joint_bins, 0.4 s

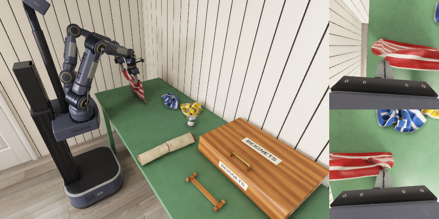R joints -30 34 -5 88 -23 59 35, 509 -54 214, 18 0 -98, 1 -100 0, 3. L joints -21 23 -24 94 -13 54 5, 507 245 213, 18 0 -98, 1 -100 0, 3. Torso joints 508. Base. Camera 19 -1288 794, 43 72 -55, 85 -52 -1

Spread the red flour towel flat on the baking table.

128 131 128 100 125 139 121 8 129 132 131 100 131 137 124 0 128 128 128 128
